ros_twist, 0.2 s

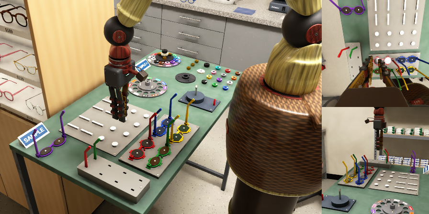R 562 91 164, 1 -2 -100, -42 -91 1, 16. Base. Camera 378 920 754, 6 -83 -55, -100 -9 3

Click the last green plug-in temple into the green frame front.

twist: {linear: {x: 0.167, y: 0.158, z: 0.005}, angular: {x: -0.03, y: -0.05, z: 0.00}}
gripper: {position: 0.016}
cmd_vel: {linear: {x: 0.000, y: 0.000}, angular: {z: 0.00}}
